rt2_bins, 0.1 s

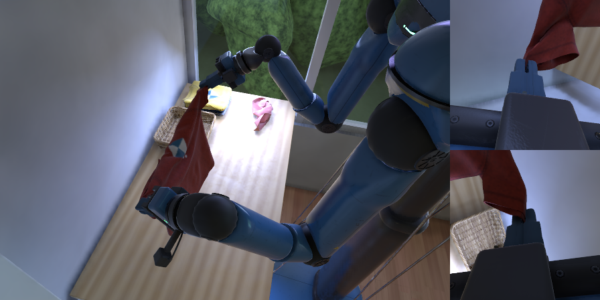R 533 -128 457, 77 28 -57, 59 3 81, 4. L 510 321 455, 79 -20 -58, -59 -3 -80, 2. Base. Camera 256 602 1036, 18 -64 -75, -95 -30 3

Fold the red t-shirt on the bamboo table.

0 128 128 128 128 128 128 254 128 128 128 128 128 128 251 128 128 128
